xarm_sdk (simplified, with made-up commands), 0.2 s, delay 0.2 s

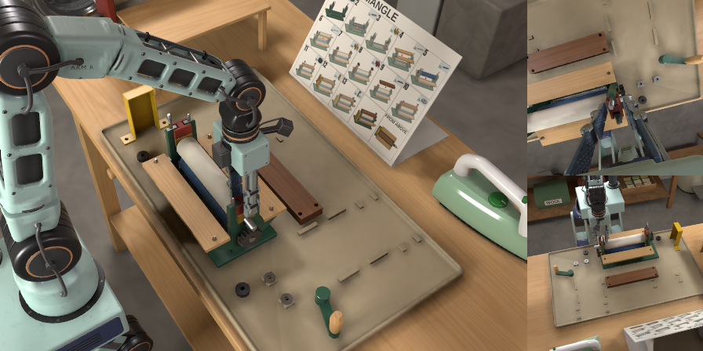R 391 -39 177, 0 0 -100, -1 -100 0, 38. Base. Camera -9 -695 1112, 37 55 -75, 83 -56 0
arm.set_servo_cartesian([390.7, -38.9, 177.1, -179.9, 0.0, -0.5])
arm.set_gripper_position(235)
base.move(0.0, 0.0, 0.0)

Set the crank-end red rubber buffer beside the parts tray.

arm.set_servo_cartesian([390.7, -38.6, 176.2, -179.9, -0.1, -0.5])
arm.set_gripper_position(1)
base.move(-0.1, 0.1, 0.0)
